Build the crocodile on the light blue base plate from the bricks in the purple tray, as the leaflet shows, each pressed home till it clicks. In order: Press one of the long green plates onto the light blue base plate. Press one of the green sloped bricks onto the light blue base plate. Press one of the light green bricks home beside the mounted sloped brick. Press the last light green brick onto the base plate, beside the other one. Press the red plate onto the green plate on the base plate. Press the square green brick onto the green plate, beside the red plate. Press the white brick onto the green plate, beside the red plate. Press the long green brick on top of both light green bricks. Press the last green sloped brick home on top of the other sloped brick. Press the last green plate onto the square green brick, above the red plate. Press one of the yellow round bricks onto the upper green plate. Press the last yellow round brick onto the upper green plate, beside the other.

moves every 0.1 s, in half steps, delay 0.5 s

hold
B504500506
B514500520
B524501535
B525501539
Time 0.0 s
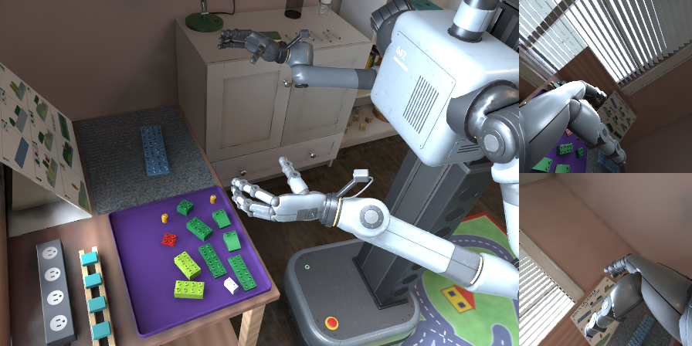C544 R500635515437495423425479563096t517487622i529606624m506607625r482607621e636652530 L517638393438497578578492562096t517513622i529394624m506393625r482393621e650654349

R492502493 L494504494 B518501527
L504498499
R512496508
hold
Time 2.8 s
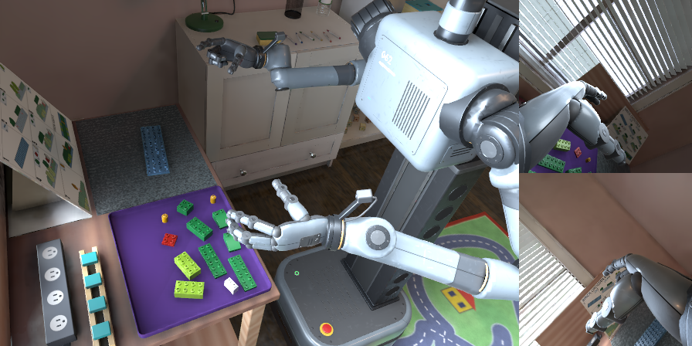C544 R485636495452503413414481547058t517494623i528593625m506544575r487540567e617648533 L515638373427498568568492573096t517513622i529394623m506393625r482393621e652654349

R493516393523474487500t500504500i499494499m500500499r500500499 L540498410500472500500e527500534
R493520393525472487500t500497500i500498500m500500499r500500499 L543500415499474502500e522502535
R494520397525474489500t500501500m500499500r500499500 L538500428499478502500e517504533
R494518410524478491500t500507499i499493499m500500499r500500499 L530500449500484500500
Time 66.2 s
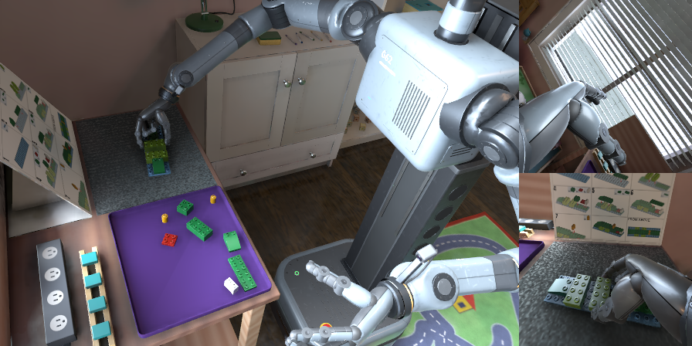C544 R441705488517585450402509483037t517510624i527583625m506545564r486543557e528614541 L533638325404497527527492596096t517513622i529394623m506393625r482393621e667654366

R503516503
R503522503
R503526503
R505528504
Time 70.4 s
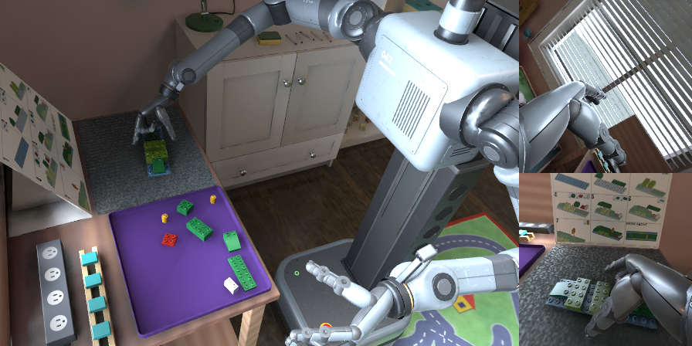C544 R441702488515585449402507484070t517487622i529604624m506544575r487540567e529612542 L533638325404497527527492596096t517513622i529394623m506393625r482393621e667654366

R516498452506508502500t500511487i499490487
R514496452508510502500t500504493i499489485
R517494436511510504500t500503497i500491489
R522492415513512504500t500502499i500496495e499550483
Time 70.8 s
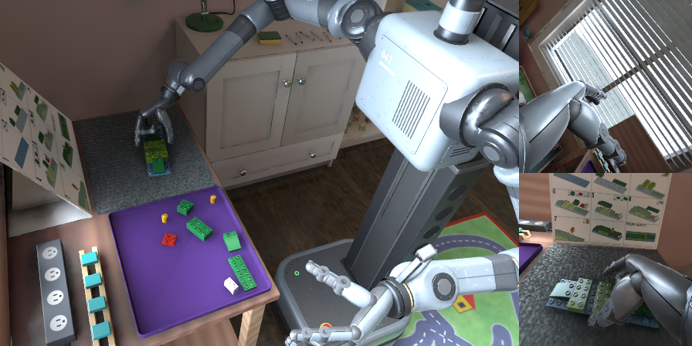C544 R441701485511588454401506489047t517504622i528592626m506544575r487540567e528608542 L533638325404497527527492596096t517513622i529394623m506393625r482393621e667654366

R526492403515514505500t500501499i500501500e490550472
R526492403515514505500t500501499i500499500e483546463
R526492401516514503500
R526492403516514503500t500501500
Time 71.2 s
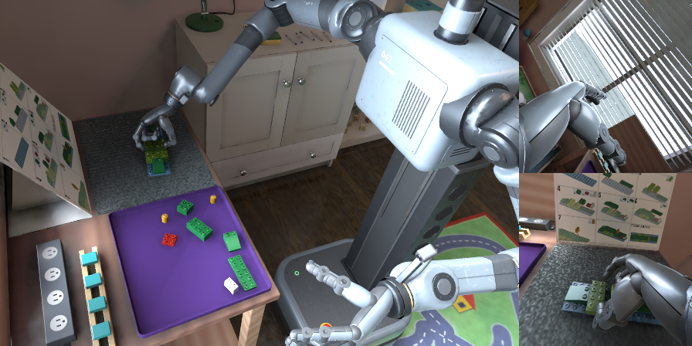C544 R445701475507591459400506495030t517515609i527579612m506544575r487540567e532617543 L533638325404497527527492596096t517513622i529394623m506393625r482393621e667654366

R526496401514514502500
R526498401515514501500
R526498403516514501500e465532408
R526498403516514501500
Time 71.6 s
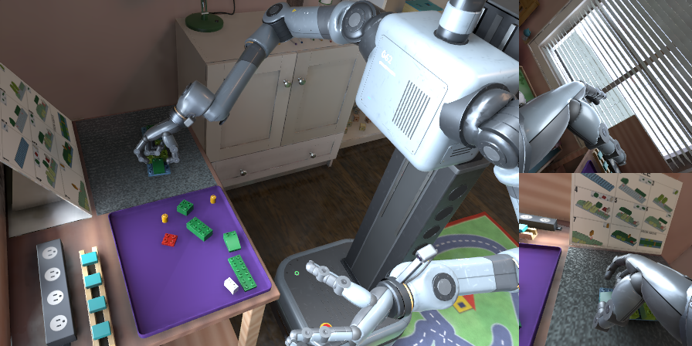C544 R450700457501594467400503505028t517516608i527577610m506544575r487540567e530625538 L533638325404497527527492596096t517513622i529394623m506393625r482393621e667654366

R526500401517514499500
R527504404515514499500
R523508411515514499500e489512387
R520514420515514499500e496504391
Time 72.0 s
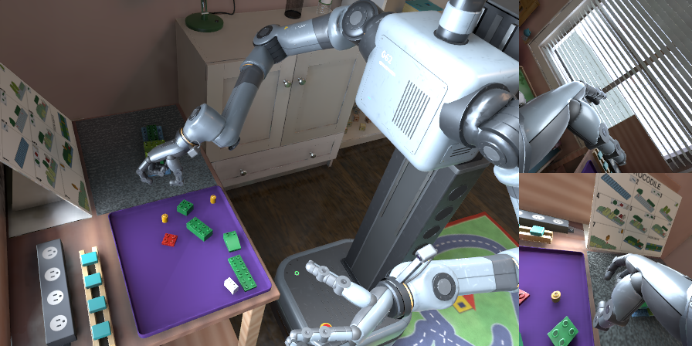C544 R457699433496598479401499517026t517517608i527575609m506544575r487540567e522637517 L533638325404497527527492596096t517513622i529394623m506393625r482393621e667654366

R514518446513510500500e502502417
R507522471508508501500
R503516490504504499500
R503508499
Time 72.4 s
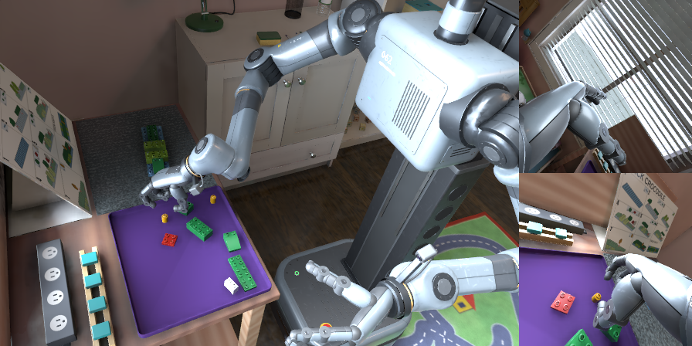C544 R462699415494599490404497526026t517517608i527575609m506544575r487540567e519642499 L533638325404497527527492596096t517513622i529394623m506393625r482393621e667654366

hold
R500502500
hold
hold
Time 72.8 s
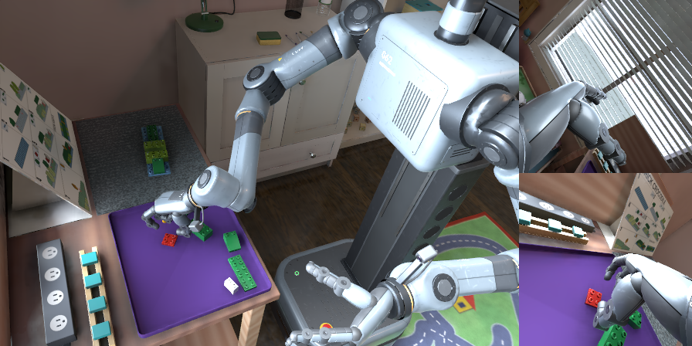C544 R465703403494600500406494534026t517517608i527575609m506544575r487540567e519642480 L533638325404497527527492596096t517513622i529394623m506393625r482393621e667654366

R500510500
R499522502502502501500
R499530502
R500530500
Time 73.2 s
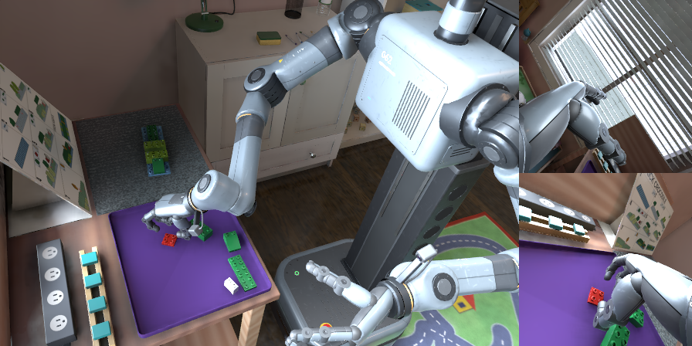C544 R465704402495600501406494534026t517517608i527575609m506544575r487540567e520643479 L533638325404497527527492596096t517513622i529394623m506393625r482393621e667654366

R500524500
R500516500
hold
hold
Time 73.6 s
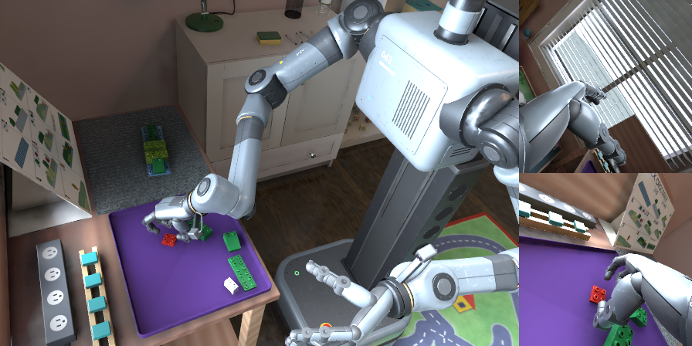C544 R465708403494600502406494535026t517517608i527575609m506544575r487540567e521644478 L533638325404497527527492596096t517513622i529394623m506393625r482393621e667654366

hold
Rt500502500i500497500
Rt500504500i499495500
Ri499495500
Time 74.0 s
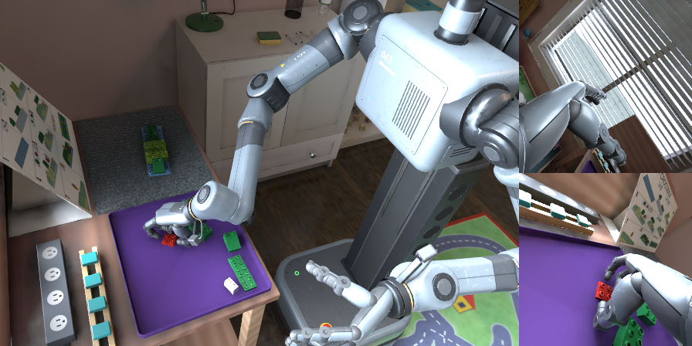C544 R465711402494600502407494535026t517517607i527575609m506544575r487540567e522645477 L533638325404497527527492596096t517513622i529394623m506393625r482393621e667654366

Rt500504500i499495500
Ri499495500
Ri499495500
Rt500503501i500495500
Rt500499500i500499499
R500502500t500501500i500498499m500500499r500500499
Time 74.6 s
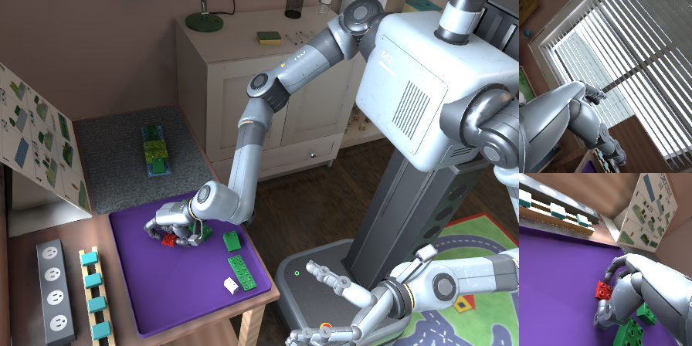C544 R465711402494600502407494535021t517520607i526571609m506544575r487540567e522645477 L533638325404497527527492596096t517513622i529394623m506393625r482393621e667654366

Rt501503499i500497498m500500497r500500497
hold
Rt500503500i499496499m500500497r500500497
Rm500500497r500500497
Rt500502499m500500497r500500497
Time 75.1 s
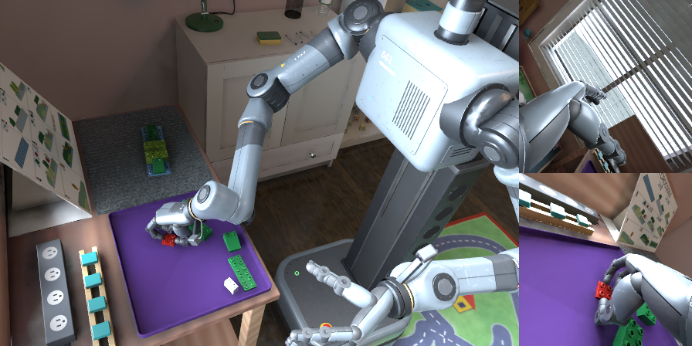C544 R465711403494600502407494535016t517522607i526566609m506544575r487540567e522645477 L533638325404497527527492596096t517513622i529394623m506393625r482393621e667654366

Rm500500497r500500497
hold
Rm500500497r500501498
hold
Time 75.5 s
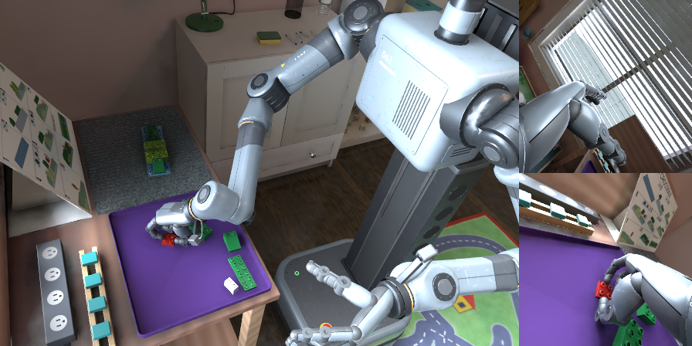C544 R465711403494600502407494535015t517524608i526566609m506544571r487540563e522645477 L533638325404497527527492596096t517513622i529394623m506393625r482393621e667654366

R500500500
R500498500
R500496500
R500494500
R500492500
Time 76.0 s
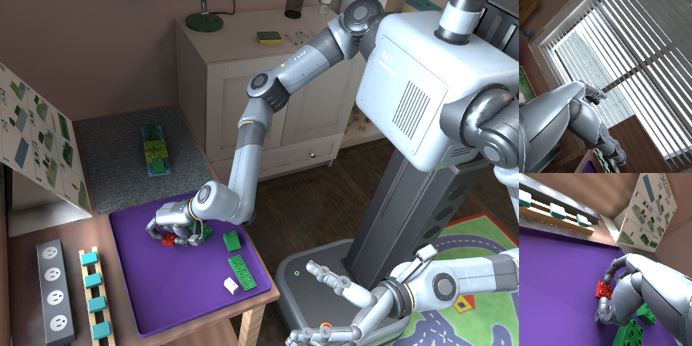C544 R465711403494600502407494535015t517524608i526566609m506544567r487541559e522645477 L533638325404497527527492596096t517513622i529394623m506393625r482393621e667654366

R500490500
R500486500
R499482502
R498474508500498500500
R494470519501496498500
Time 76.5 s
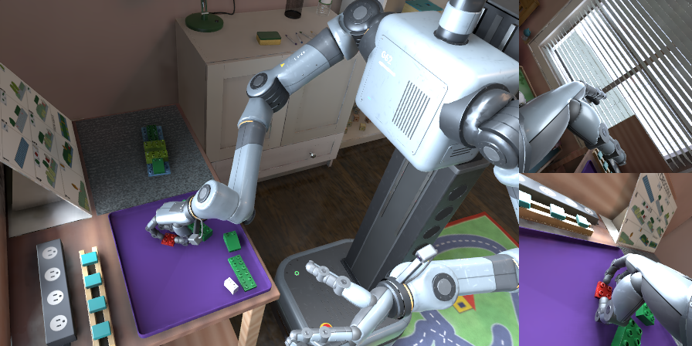C544 R466711403494600502407494535014t517524608i526566610m506544566r487541559e522645477 L533638325404497527527492596096t517513622i529394623m506393625r482393621e667654366

R486472548501492498500
R478474579498490499500e489488591
R474480599498488499500e492482607
R472484604498488499500e500478608
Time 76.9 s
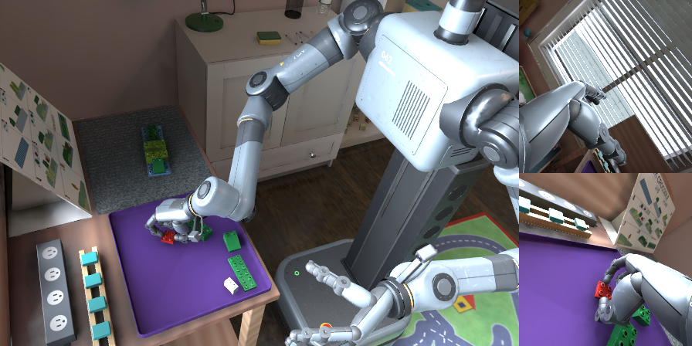C544 R465708403494600502407494535014t517524608i526566610m506544566r487541559e521644478 L533638325404497527527492596096t517513622i529394623m506393625r482393621e667654366

R472488604498488499500e509474602
R472490604498488499500e514470597
R472492604500488500500e518466592
R474494605501488498500e522462585
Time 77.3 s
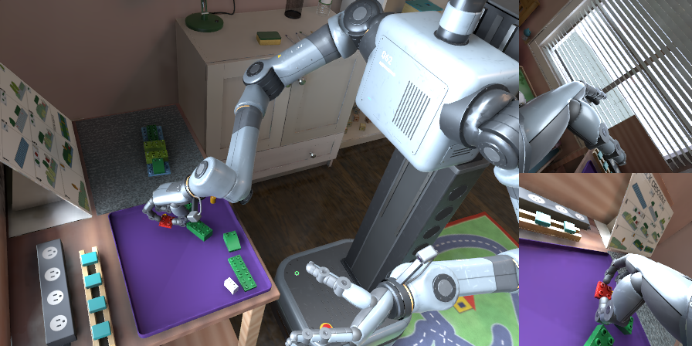C544 R462701413495600501405495530014t517524608i526566610m506544566r487541559e518642490 L533638325404497527527492596096t517513622i529394623m506393625r482393621e667654366

R471496608499488497500e526458580
R471498606498488499500e530456575
R472498604498488499500e529452566
R471500606498488499500
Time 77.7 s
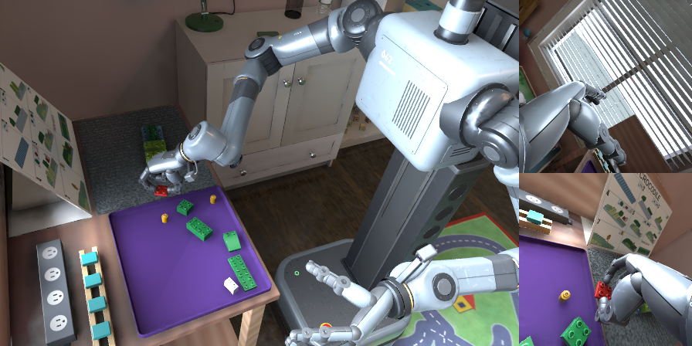C544 R456698436495600499402495521014t517524608i526566610m506544566r487541559e519636513 L533638325404497527528492596096t517513622i529394623m506393625r482393621e667654366

R471502606498488499500
R471506606498488499500
R469506606498488499500
R469510606500488500500
